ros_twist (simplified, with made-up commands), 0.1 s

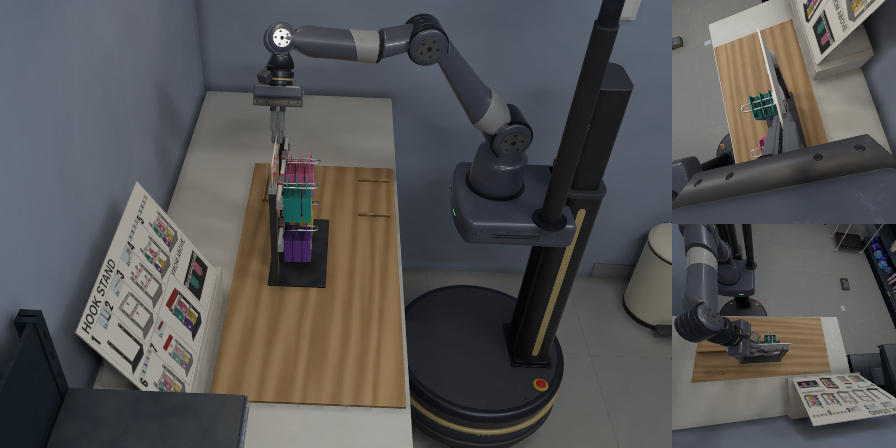R 641 209 357, 0 50 -86, 100 0 0, 2. Base. Camera 498 1584 1277, 0 -76 -65, -100 -3 3

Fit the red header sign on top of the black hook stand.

twist: {linear: {x: 0.001, y: -0.003, z: -0.017}, angular: {x: 0.00, y: 0.00, z: 0.00}}
gripper: {position: 0.000}
cmd_vel: {linear: {x: 0.000, y: 0.000}, angular: {z: 0.00}}
